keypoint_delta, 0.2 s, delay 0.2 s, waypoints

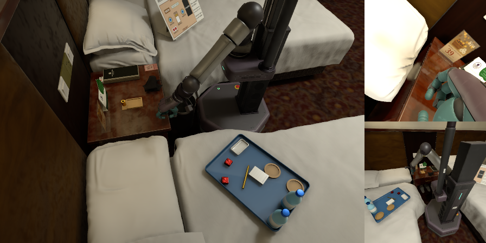R -84 890 681, -3 100 4, -98 -2 -18, 9, tips 17 29 106, 18 64 108, 6 43 74, -10 40 66, -22 39 60. Base. Camera 1546, -1 80 59, 100 1 0

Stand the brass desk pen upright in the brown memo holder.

R550499460488499506503500491t500500500i500500500m500500501r500500500l500500499 B500500500
